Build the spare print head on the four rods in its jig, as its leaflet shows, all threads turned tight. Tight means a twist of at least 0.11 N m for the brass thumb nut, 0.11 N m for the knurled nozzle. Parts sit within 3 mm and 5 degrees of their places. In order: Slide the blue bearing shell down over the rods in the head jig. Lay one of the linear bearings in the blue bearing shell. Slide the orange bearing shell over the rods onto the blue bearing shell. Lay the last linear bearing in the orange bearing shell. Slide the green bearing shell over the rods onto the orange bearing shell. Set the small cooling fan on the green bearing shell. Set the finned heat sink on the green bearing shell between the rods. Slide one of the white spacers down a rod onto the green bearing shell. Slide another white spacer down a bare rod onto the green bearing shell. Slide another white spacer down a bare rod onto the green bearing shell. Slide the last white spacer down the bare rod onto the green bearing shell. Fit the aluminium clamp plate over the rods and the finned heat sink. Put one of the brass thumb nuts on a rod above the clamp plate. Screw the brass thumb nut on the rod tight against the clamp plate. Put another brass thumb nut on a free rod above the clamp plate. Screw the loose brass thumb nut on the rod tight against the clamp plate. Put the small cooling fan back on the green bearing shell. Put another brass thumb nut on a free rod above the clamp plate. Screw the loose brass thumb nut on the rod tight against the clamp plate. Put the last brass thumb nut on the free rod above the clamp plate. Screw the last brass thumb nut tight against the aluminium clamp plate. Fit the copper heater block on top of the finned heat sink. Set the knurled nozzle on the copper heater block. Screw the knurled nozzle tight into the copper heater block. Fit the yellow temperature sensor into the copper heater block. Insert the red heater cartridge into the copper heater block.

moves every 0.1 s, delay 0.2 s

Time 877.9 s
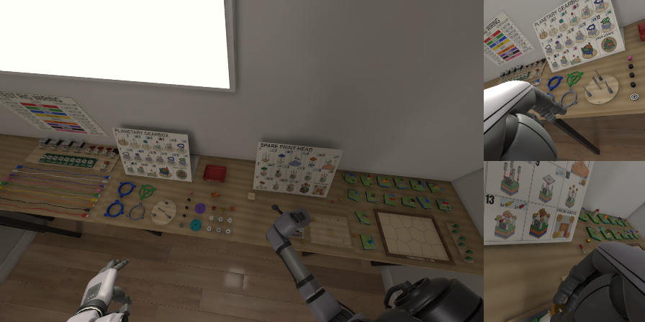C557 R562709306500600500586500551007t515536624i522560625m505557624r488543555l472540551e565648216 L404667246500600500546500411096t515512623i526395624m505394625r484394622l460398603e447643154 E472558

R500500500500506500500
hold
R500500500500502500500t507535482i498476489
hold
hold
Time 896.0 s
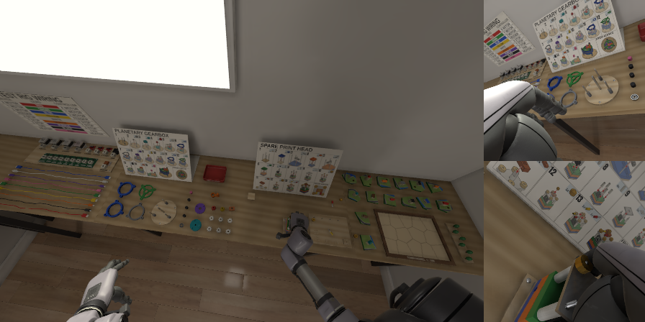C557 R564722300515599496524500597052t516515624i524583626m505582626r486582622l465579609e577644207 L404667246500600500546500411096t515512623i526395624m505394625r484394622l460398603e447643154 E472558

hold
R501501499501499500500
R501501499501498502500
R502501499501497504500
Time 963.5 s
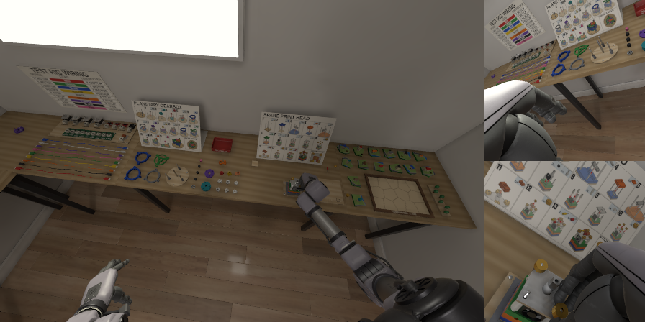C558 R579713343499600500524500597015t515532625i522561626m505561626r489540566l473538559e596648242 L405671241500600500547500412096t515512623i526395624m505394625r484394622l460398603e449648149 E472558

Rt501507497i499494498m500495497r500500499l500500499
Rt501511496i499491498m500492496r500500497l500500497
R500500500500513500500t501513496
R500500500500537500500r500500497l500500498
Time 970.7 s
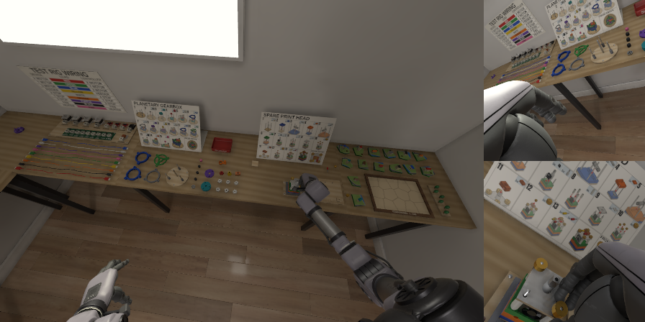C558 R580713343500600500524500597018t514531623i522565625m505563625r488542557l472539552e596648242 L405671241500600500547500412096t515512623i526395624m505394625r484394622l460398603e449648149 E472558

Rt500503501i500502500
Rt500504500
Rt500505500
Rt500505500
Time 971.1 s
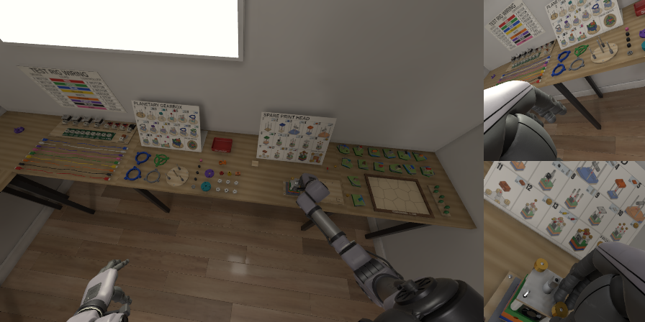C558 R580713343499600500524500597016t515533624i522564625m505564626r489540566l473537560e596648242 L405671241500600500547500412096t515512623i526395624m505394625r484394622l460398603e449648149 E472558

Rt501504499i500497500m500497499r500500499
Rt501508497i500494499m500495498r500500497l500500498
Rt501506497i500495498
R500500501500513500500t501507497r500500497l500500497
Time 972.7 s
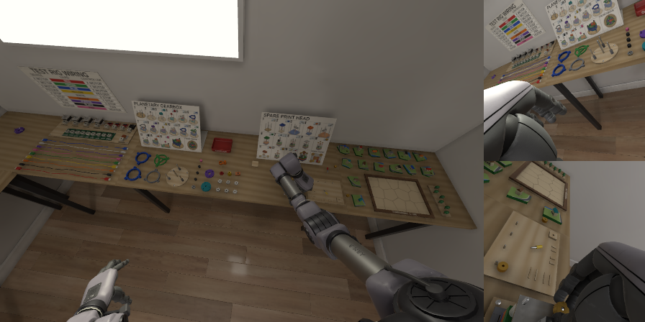C558 R580714344500600501590500456010t514537624i522563625m505562625r488542556l473539552e563642276 L405671241500600500547500412096t515512623i526395624m505394625r484394622l460398603e449648149 E472558

R500500500500499500500t501508498i500496499m500496499
R500500499500494500500t500502500i500499500m500499500
R500500499500484500500t500499500i500501500m500501500
R500499499500467500500
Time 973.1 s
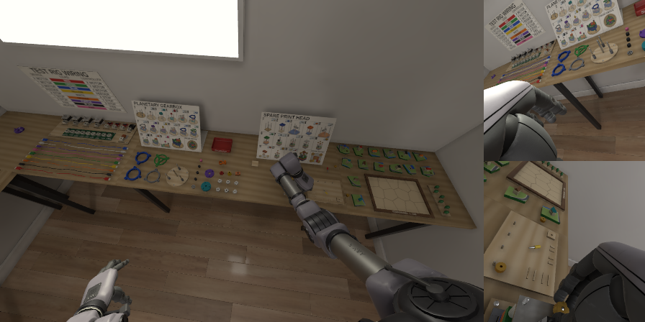C558 R580714344500600501590500457010t514537624i522563625m505562625r488543555l472540551e563642276 L405671241500600500547500412096t515512623i526395624m505394625r484394622l460398603e449648149 E472558

R500498498500452500500i500501500m500501500
R500499497500444500500t500500499i500502500m500501500
R500500498500443500500t500498500i500503500m500503500
R500499500500442500500t500497500
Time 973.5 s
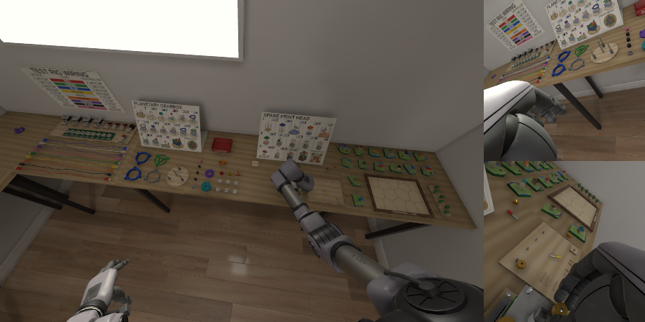C558 R580713344500600500600500499014t514535624i522564625m505563626r488543555l472540551e568648264 L405671241500600500547500412096t515512623i526395624m505394625r484394622l460398603e449648149 E472558

R500499500500442500500t500498500m500501500
R500501499501444501500t500496500r500498504l500499503
R500502499501448501500i500499500r500499505l500499504
R501501500501468501500r500500506l500499505
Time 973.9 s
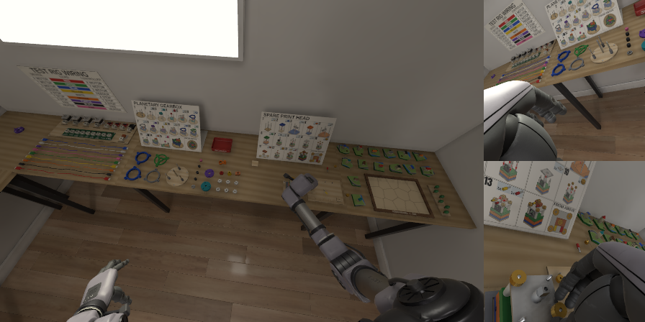C558 R580713343500600499567500574019t514532624i522566625m505566626r488543555l472540551e584651247 L405671241500600500547500412096t515512623i526395624m505394625r484394622l460398603e449648149 E472558

R500500501501489501500t501499500r500499506l500499505
hold
Rr500499503
Rt500501500i500498500m500497500r500500502l500500501
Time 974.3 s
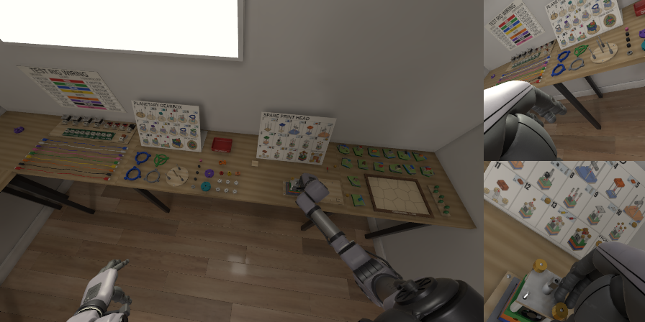C558 R580713343500600500525500597021t515529624i522566625m505565626r489541562l473538557e595648242 L405671241500600500547500412096t515512623i526395624m505394625r484394622l460398603e449648149 E472558

Rt500504500i500495500m500495500
Rm500494500r500500501
Rt500504500i500495500m500497500
Rt500504500i499495500m500500499
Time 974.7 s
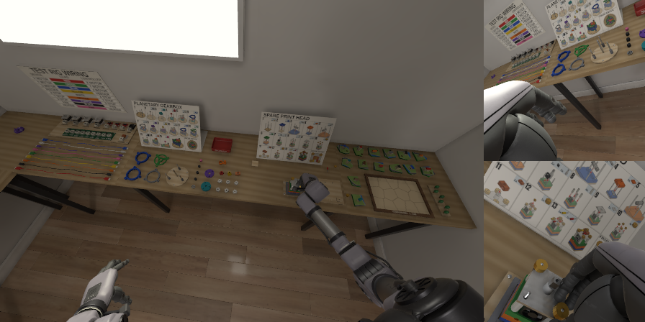C558 R580714343500600500525500597018t515530624i522563625m505563626r489540566l473538559e596648242 L405671241500600500547500412096t515512623i526395624m505394625r484394622l460398603e449648149 E472558

Rt500499500i500499500m500498499
Rt500504498i500497498m500495498r500500499
Rt501509497i500495498m500493498r500500497l500500497
R499500500500505500500
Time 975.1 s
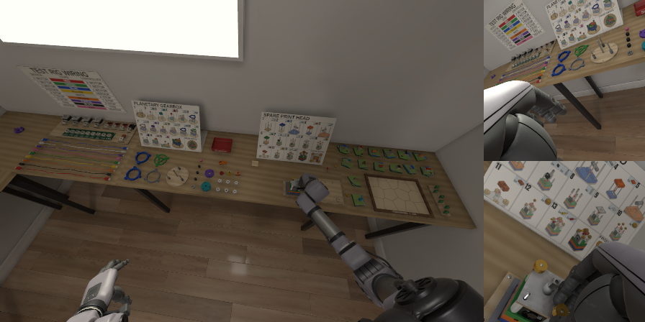C558 R580713343500600500525500597013t515533625i522560626m505562626r489540566l473538559e596648242 L405671241500600500547500412096t515512623i526395624m505394625r484394622l460398603e449648149 E472558

R499499500500527500500r500500497
R499499500500548500500r500500497l500500498
R498499501500558500500t501509497i500494498r500500497l500500498
R499499501500560500500t502511497m500494498r500500497l500500498
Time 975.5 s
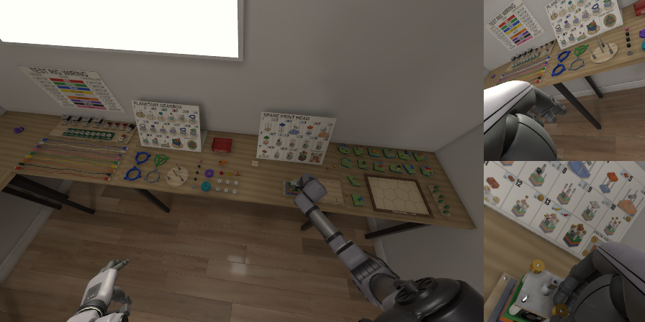C558 R580713343499600500540500592011t515534624i522560625m505559625r489540563l473538557e592649243 L405672241500600500547500412096t515512623i526395624m505394625r484394622l460398603e449648149 E472558

R499499501500562499500t502512496m500494497r500501497l500501498
R500499500499561499500m500493497l500501498
R500499501499561499500r500501498l500501498
R501500501499556499500i499494498r500501498l500501498
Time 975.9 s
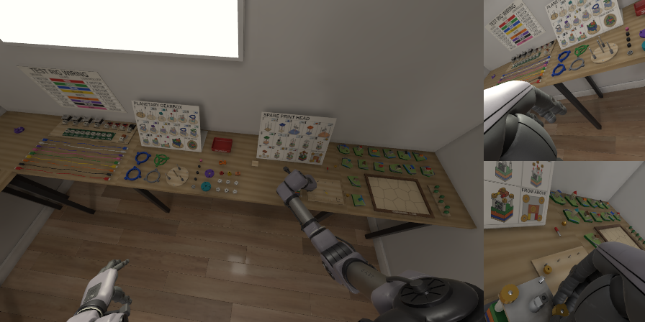C558 R580714344499600501596501529010t515534624i522559625m505560626r488541559l473538554e573651256 L405671241500600500547500412096t515512623i526395624m505394625r484394622l460398603e449648149 E472558

R501500501499534499500
R500499499499512500500
hold
hold
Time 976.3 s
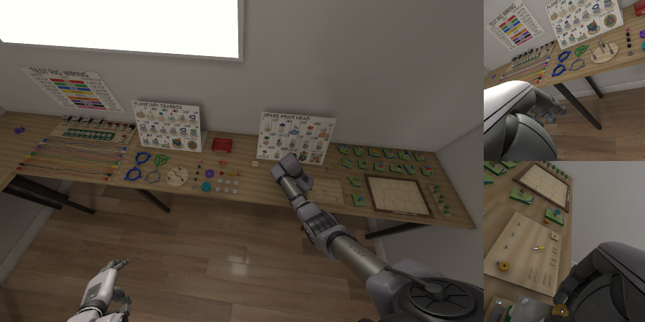C558 R580714344500600501591500458010t515534624i522560625m505559625r488542556l472539551e563643276 L405671242500600500547500412096t515512623i526395624m505394625r484394622l460398603e449648149 E472558

R500500501500498500500t502511497m500495498r500501499l500501499
R500500500500494500500t501505499i500497499m500497499
R500499499500486500500t499500500i500501500m500499500r500499500l500499500
R500498499500469500500t499500500m500501500r500499501l500499501
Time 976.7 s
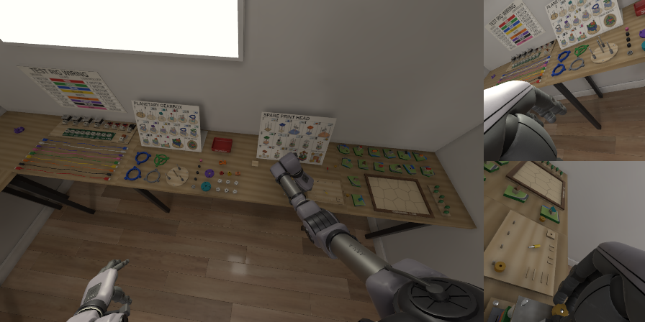C558 R580714344500600501590500456010t515534624i522560625m505559625r488542556l472540551e563642276 L405671241500600500547500412096t515512623i526395624m505394625r484394622l460398603e449648149 E472558

R500498499500453500500t500500499
R500499498500445500500t500499500i500500499m500501500
R499500499500443500500t500498500i500501500m500502500
R499500499501443500500t500497500i500502500m500504500
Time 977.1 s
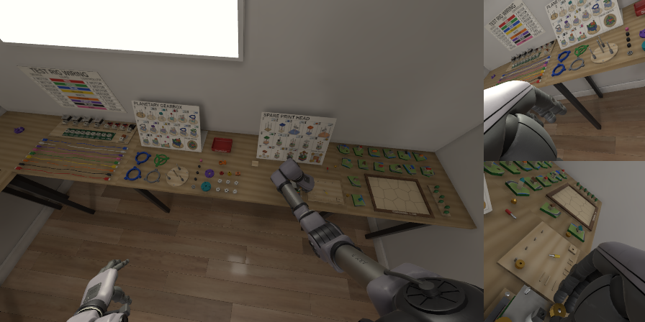C558 R580713344500600500600500498013t515533624i522562626m505560625r488542556l472539551e568648265 L405671241500600500547500412096t515512623i526395624m505394625r484394622l460398603e449648149 E472558

R500499499501443501500t500498500i500502500m500503500
R500501499500442501500
R501502500500446501500t500501500
R501501500501465501500t500501500m500501500r500500501l500500501
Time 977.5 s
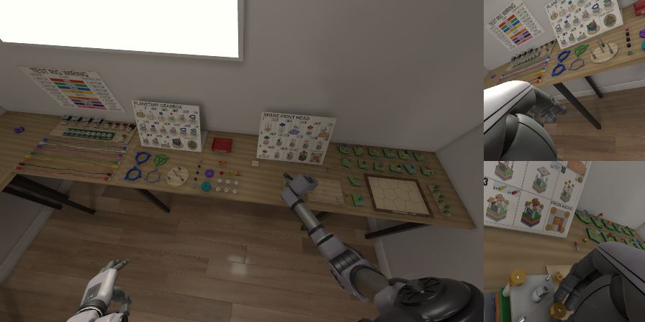C558 R579713343500600500569500572019t515530624i522564625m505563625r488542556l472539551e583651247 L405671241500600500547500412096t515512623i526395624m505394625r484394622l460398603e449648149 E472558

Rt500499500r500499503l500499502
Rm500501500r500499505l500499504
Rr500499505l500499504
Rt500500501i500499500m500498500r500499507l500499506
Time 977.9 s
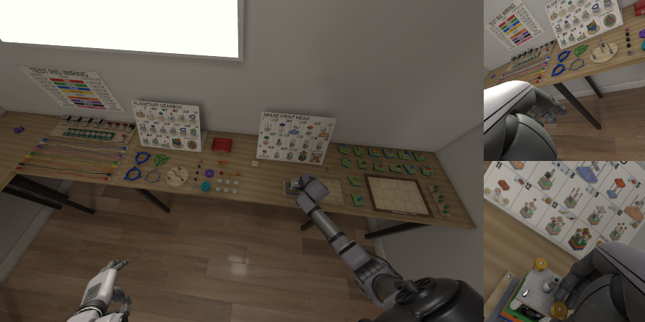C558 R580713343500600500524500597019t515531624i522565625m505564626r488542558l473539553e596648242 L405671241500600500547500412096t515512623i526395624m505394625r484394622l460398603e449648149 E472558

Rt500504501i500495500m500494500r500499505
hold
Rt500506500i500500499m500494500
Rt500506500i500502500m500494500
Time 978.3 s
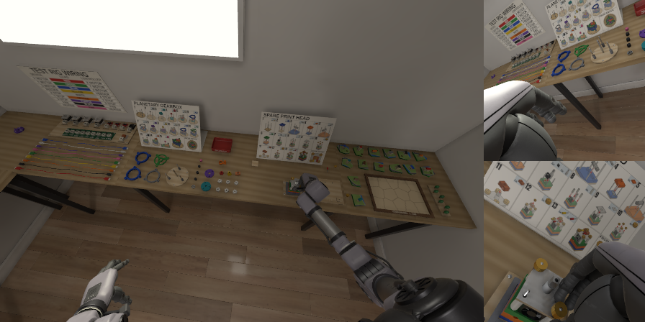C558 R580713343499600500525500597018t515530625i522563625m505562626r489540566l473537559e596648242 L405671241500600500547500412096t515512623i526395624m505394625r484394622l460398603e449648149 E472558

Rt501504499i500497500m500498499
Rt501508497i499493499m500495497r500500498l500500498
Rr500500497
R499501500500504500500t501509497m500495497r500500497l500500497
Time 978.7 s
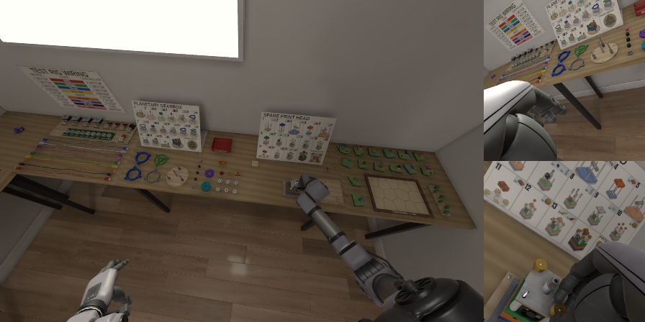C558 R580713343499600500525500597012t515534625i522563626m505559627r489540566l473538560e596648242 L405672241500600500547500412096t515512623i526395624m505394625r484394622l460398603e449648149 E472558

R499500500500524500500t501510497m500495497r500500497
R499500500500547500500r500500497l500500498
R498500500500559500500t501511496i500494498m500495498r500500497l500500498
R499499501500560499500t502512496i499493498m500495498r500500497l500500498
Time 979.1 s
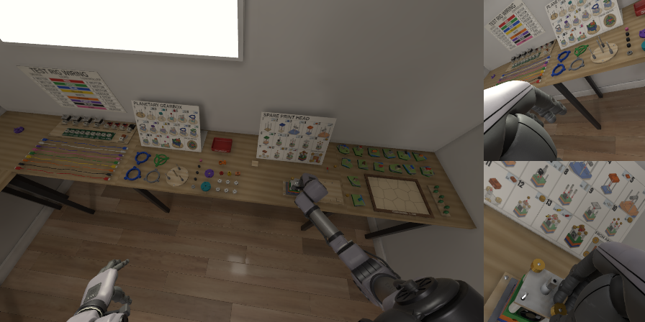C558 R580713343499600500538500593010t515535624i522561626m505558625r489540563l473538557e593649243 L405672241500600500547500412096t515512623i526395624m505394625r484394622l460398603e449648149 E472558

R499499501500560499500t502512496m500494498r500501497l500500498
R500499501499561499500r500501497l500501498
R501500501499562499500l500501498
R501500501499557499500
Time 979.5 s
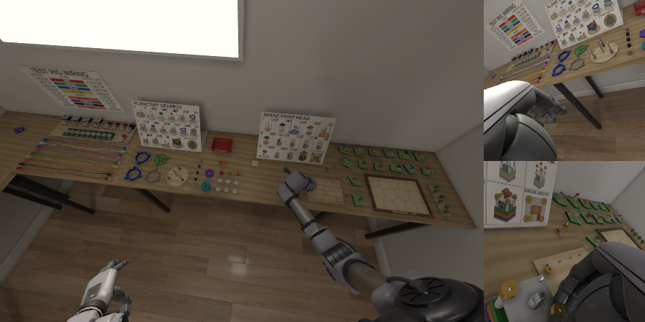C558 R580713343499600501591501542009t514535624i522561625m505558625r489540559l473538554e574651256 L405671241500600500547500412096t515512623i526395624m505394625r484394622l460398603e449648149 E472558

R501500501499536499500t503513496r500501499l500501498
R501500500
R501500499500502500500t503511497m500496498r500502499l500501499
R500500499500501500500t502509497i500495498m500497498l500501500
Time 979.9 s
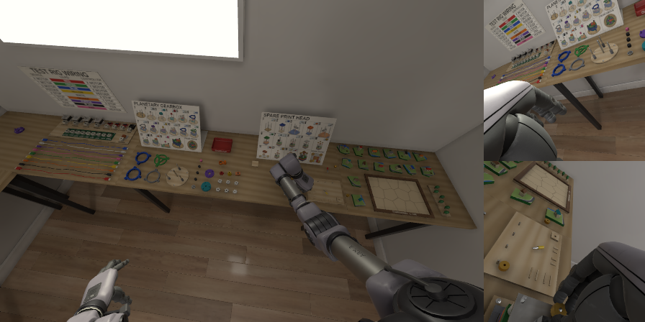C558 R580714344500600501591500458009t514535624i522561625m505557625r488541557l473539552e563643276 L405671242500600500547500412096t515512623i526395624m505394625r484394622l460398603e449648149 E472558

Rl500501500
R500500500m500498499
hold
R500500500500497500500t501505499i500497500m500499500
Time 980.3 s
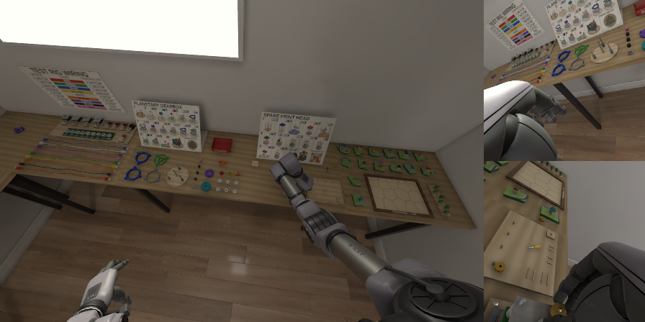C558 R580714344500600501590500456009t515535624i522561625m505557625r488543556l472540551e563642276 L405671241500600500547500412096t515512623i526395624m505394625r484394622l460398603e449648149 E472558

R500499500500491500500t500500501i500499500m500499500
R500499500500478500500t500499500i500501500m500500499
R500499500500460501500m500501499
R499499499500447500500t500499499i500501499
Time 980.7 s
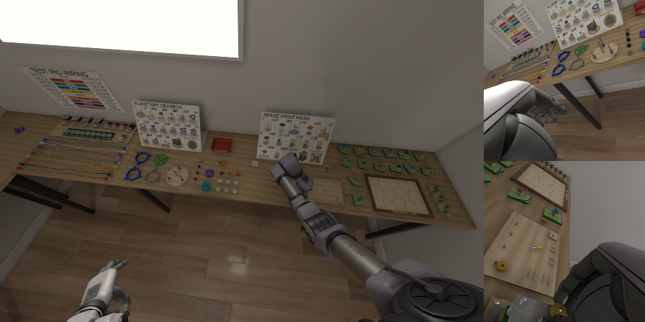C558 R580713344500600500592500461011t514534625i522562626m505558625r488543556l472540551e563643275 L405671241500600500547500412096t515512623i526395624m505394625r484394622l460398603e449648149 E472558

R499499498500444500500m500502500
R499499499500444500500t500496500i500503500m500504501
R500499500501443501500t500497500i500503500m500503500
R500501500501443501500m500502500
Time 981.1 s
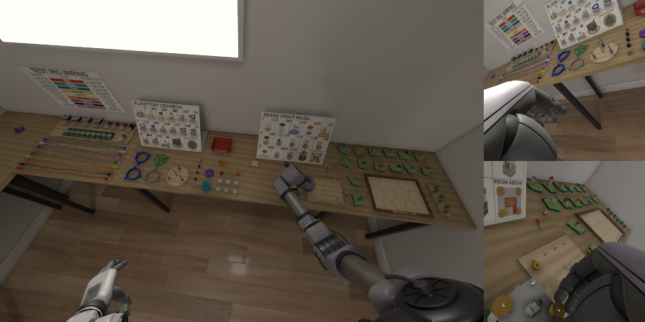C558 R579713344500600499596500529014t515533624i522564625m505559624r488543556l472540551e573650257 L405671241500600500547500412096t515512623i526395624m505394625r484394622l460398603e449648149 E472558

R501502499501444501500t500499500i500500501m500502500r500498504l500498504
R500502499501455501500i500499500r500497506l501498505
R500501500501478501500m500502501r500499505
Rr500499504l500499503
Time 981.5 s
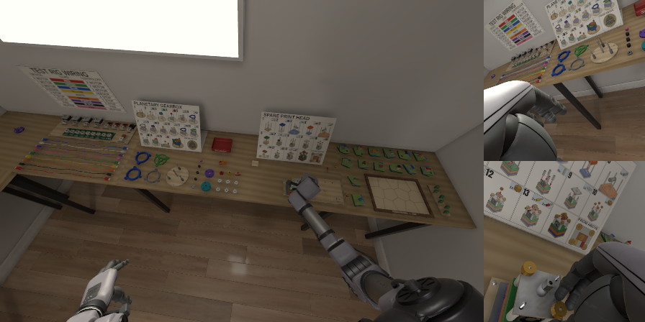C558 R579713343500600499543500590020t514530624i522566625m505563625r488543557l472540552e591650243 L405671241500600500547500412096t515512623i526395624m505394625r484394622l460398603e449648149 E472558

hold
R501500500r500499503l500500502
Rl500500502
Rt501501500i500499500m500498499r500500503l500500502
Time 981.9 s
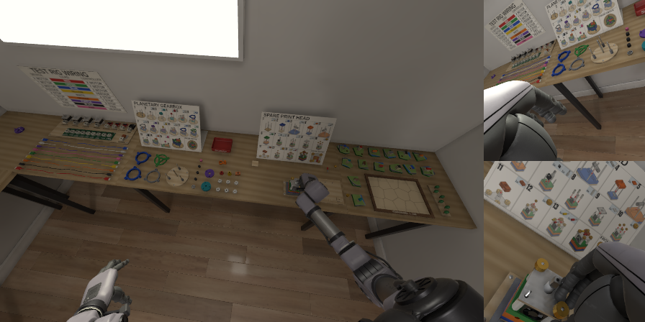C558 R579713343500600500524500597021t514529624i522565625m505565625r489540563l473538557e595648242 L405671241500600500547500412096t515512623i526395624m505394625r484394622l460398603e449648149 E472558

Rt501504500i500496500m500495500
Rm500495500r500500501
Rt500504500i500498500m500498500
Rt500503500i500502500m500502500
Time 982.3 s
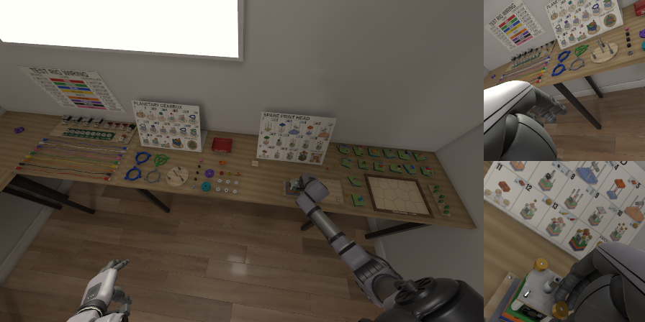C558 R579713343500600500524500597016t515532624i522563625m505562625r489540566l473538559e596648242 L405671241500600500547500412096t515512623i526395624m505394625r484394622l460398603e449648149 E472558

Rt500503500
Rt500502499i500498499m500497499
Rt500506498i500494499m500494498r500500498l500500498
Rt501511496i499492498m500492497r500500497
Rt501511496r500500497l500500497
R500500500500504500500r500500497
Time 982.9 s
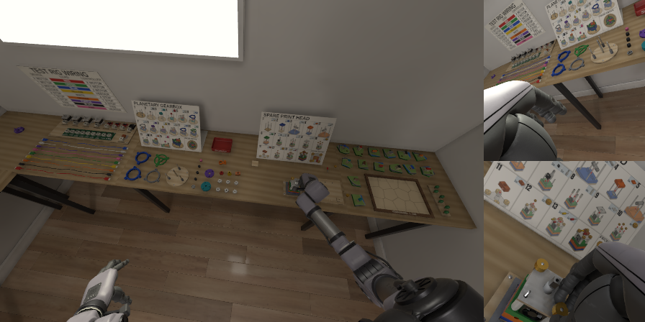C558 R579713343500600500525500597012t515535624i522562625m505561625r489540566l473538559e596648242 L405671241500600500547500412096t515512623i526395624m505394625r484394622l460398603e449648149 E472558

R500499500499524500500t501507498i500497499m500496499r500500497l500500498
R500499501499547500500r500500497l500500498
R498499501500558500500m500495498r500500497l500500498
R499499501500561499500t501509497i500496499r500501497l500501498
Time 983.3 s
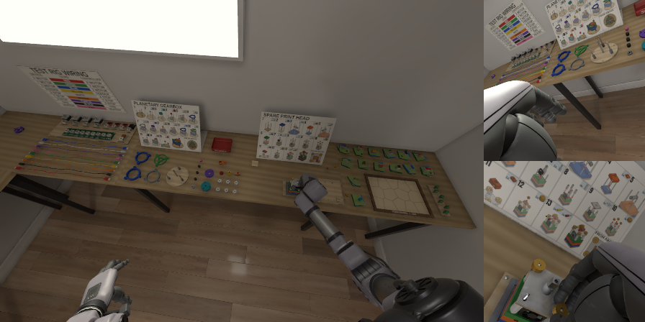C558 R580713343499600500538500592010t515535623i522561625m505560625r489540561l473538556e592649243 L405672241500600500547500412096t515512623i526395624m505394625r484394622l460398603e449648149 E472558

R500499500500561499500t501510497i500495499m500493497l500501498
R500498501500561499500r500501498l500501498
R501500501499561499500r500501498l500501498
R501500502499557499500r500501499
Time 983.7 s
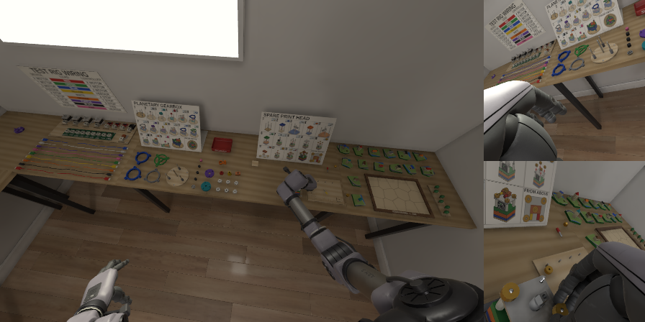C558 R579713344499600501595501531010t515536623i522561625m505560625r488541558l473539553e574651256 L405671241500600500547500412096t515512623i526395624m505394625r484394622l460398603e449648149 E472558

R501500500499537499500r500502499l500501499
hold
Rt501509497i500497499m500495498
Rt501507498i500498499m500496498
